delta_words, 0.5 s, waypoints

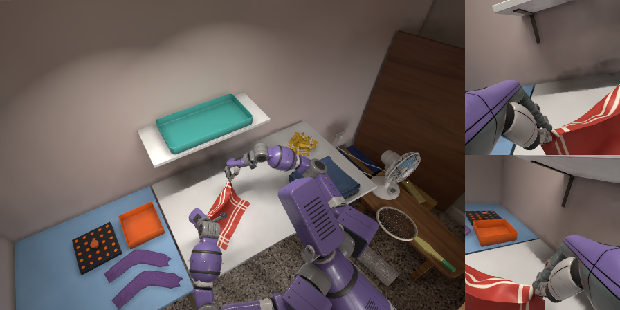R -53 1136 876, -27 92 -28, -90 -14 42, 0, tips 13 42 124, 21 46 124, 5 51 126, -12 47 122. L -167 1147 659, 12 93 35, 76 14 -64, 0, tips 15 -39 125, 22 -50 126, 4 -47 125, -13 -47 122. Base. Camera 1329, -3 74 67, 100 3 0

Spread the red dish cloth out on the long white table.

R left 35 down 34 away 18t508538478i497479488m500487493r500500500 L left 34 down 34 away 18 tipaway 0t505460477i496525487m501511494 B500500500
